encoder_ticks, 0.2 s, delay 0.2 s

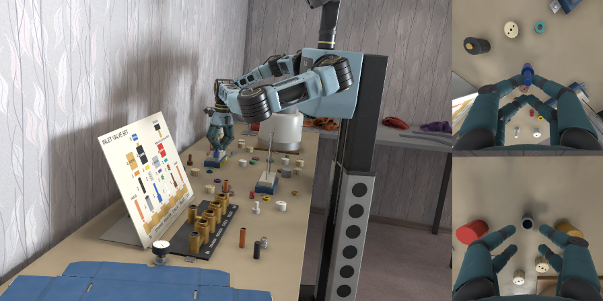R joints 76 82 -106 77 -85 61 -82, 393 -564 864, 0 0 -100, -26 -97 0, 35, tips 19 -26 131, 19 26 131, -19 26 131, -19 -26 131. L joints 67 16 -81 97 -112 94 -70, 409 -10 943, 0 0 -100, -85 -52 0, 6, tips 18 11 131, 19 -11 131, -19 -6 128, -19 5 129. Torso joints 767. Base. Camera 467 1597 1348, -5 -97 -25, -100 3 7
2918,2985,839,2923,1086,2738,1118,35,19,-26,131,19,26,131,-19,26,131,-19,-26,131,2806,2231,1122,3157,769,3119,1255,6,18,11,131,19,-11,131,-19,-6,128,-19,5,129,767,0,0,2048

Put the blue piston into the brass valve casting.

2882,2952,828,2884,1108,2694,1105,35,19,-26,131,19,26,131,-19,26,131,-19,-26,131,2805,2231,1121,3158,768,3119,1255,0,18,0,126,20,7,121,-19,6,122,-19,-6,123,767,0,0,2048
